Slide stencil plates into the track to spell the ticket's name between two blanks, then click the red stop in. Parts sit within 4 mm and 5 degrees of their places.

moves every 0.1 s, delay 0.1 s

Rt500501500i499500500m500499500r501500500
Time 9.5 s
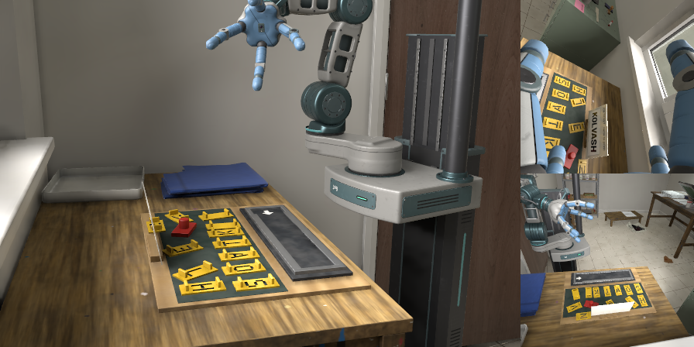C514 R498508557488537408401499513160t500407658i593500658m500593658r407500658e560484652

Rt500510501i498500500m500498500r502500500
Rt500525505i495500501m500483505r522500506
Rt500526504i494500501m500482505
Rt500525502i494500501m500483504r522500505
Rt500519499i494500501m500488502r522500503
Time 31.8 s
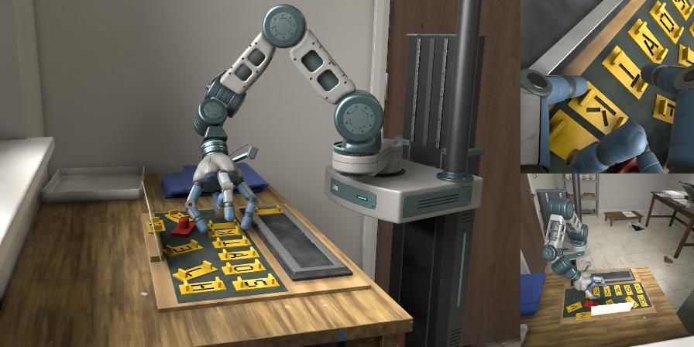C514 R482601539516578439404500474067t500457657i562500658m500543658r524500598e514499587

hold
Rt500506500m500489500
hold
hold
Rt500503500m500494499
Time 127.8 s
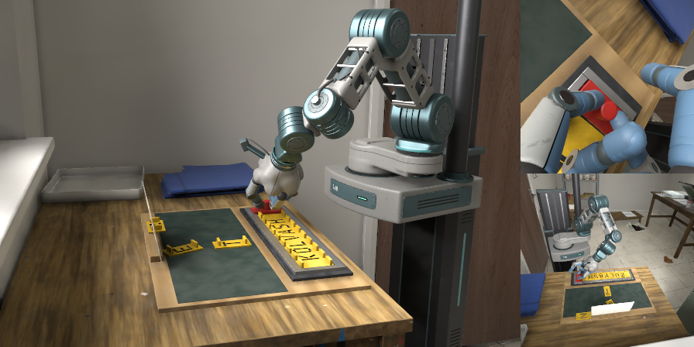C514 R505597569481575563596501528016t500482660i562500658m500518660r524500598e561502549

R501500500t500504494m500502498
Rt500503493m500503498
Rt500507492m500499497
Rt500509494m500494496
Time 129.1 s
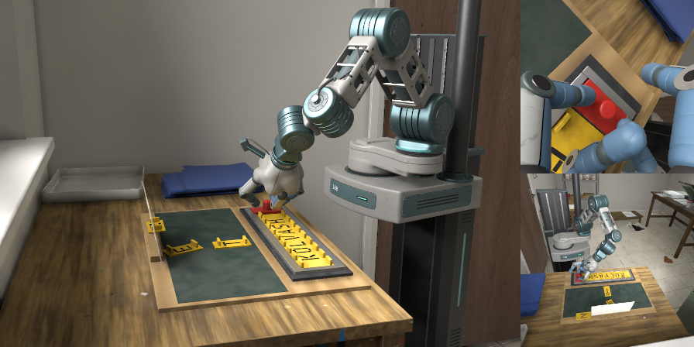C514 R506597569481576563596500528043t500469653i562500658m500530657r524500598e561502549

hold
hold
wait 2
R499496500
R499490500
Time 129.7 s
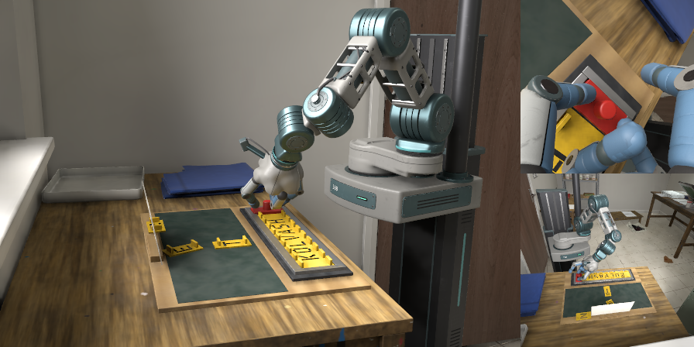C514 R505597569481576563596500528042t500470657i562500658m500530658r524500598e561502549

R501482502500499500500
R504475503500497500500
R508465505500494500500
R511457507500491500500
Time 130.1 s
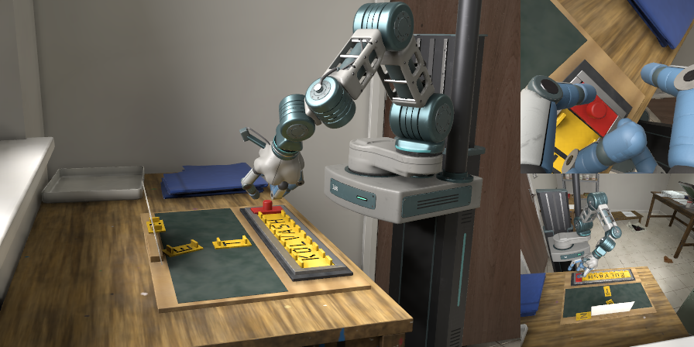C514 R506590570480576562595500530042t500470657i562500658m500530658r524500598e564498552

R512456508501490500500
R511460508501492500500
R508471505501494500500
R505483504
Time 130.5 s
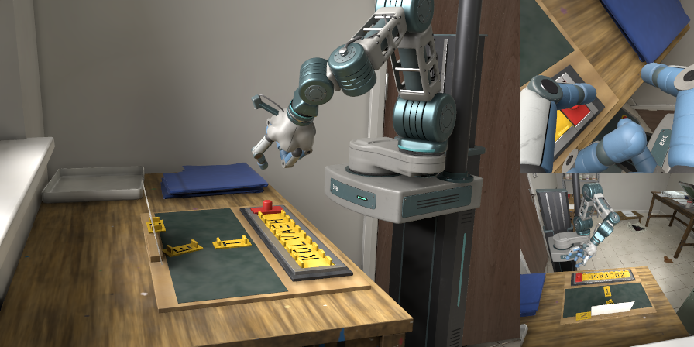C514 R510572573472576559590501543042t500470657i562500658m500530658r524500598e576489562

R502492502501499499500
hold
R499500500500500500500
hold
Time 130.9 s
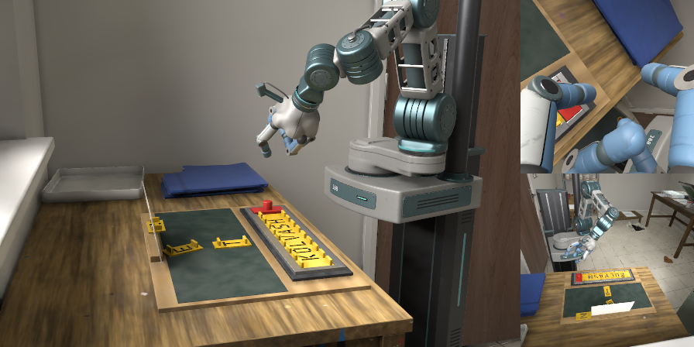C514 R512568574470576558589500546042t500470657i562500658m500530658r524500598e579487564

hold
hold
hold
hold
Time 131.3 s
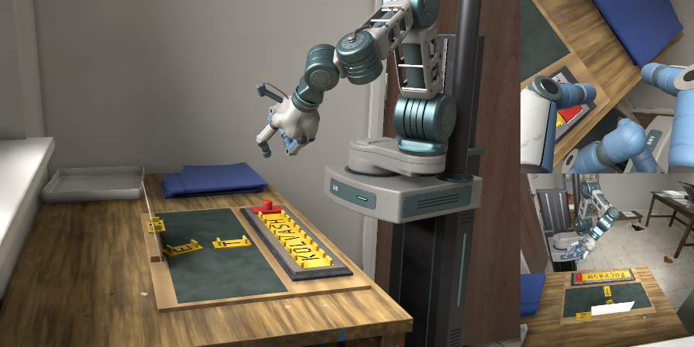C514 R512568574470576558589500546042t500470657i562500658m500530658r524500598e579487564

R500500500
hold
hold
hold
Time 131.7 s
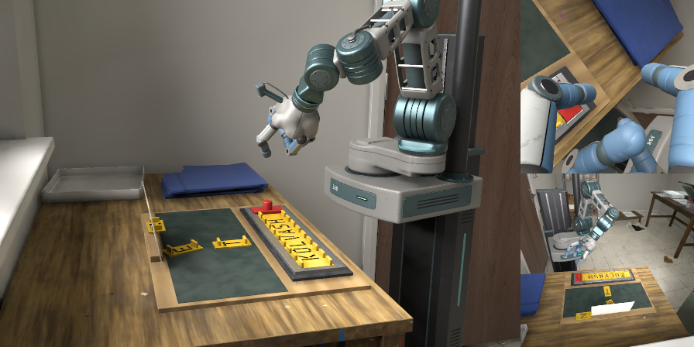C514 R512568574470576558589500546042t500470657i562500658m500530658r524500598e579487564

done
